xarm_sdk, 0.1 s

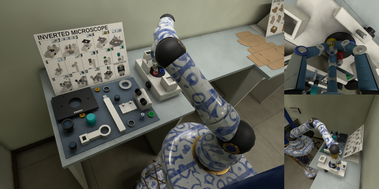R 606 -49 105, 0 0 -100, -99 -15 0, 18, tips 0 -17 145, 17 6 145, -12 10 145. Base. Camera 14 436 754, 50 -37 -78, -44 -89 14
arm.set_servo_cartesian([605.9, -49.1, 105.1, 179.9, 0.1, -81.1])
arm.set_gripper_position(106)
arm.move_thumb(0.0, -16.5, 145.0)
arm.move_index(17.2, 5.7, 145.5)
arm.move_middle(-12.0, 10.4, 145.0)
base.move(0.0, 0.0, 0.0)

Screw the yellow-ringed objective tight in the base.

arm.set_servo_cartesian([605.0, -50.4, 104.7, 179.8, 0.1, -81.6])
arm.set_gripper_position(115)
arm.move_thumb(0.0, -17.3, 144.9)
arm.move_index(17.9, 6.1, 145.4)
arm.move_middle(-13.1, 11.5, 145.1)
base.move(-0.1, -0.1, 0.0)
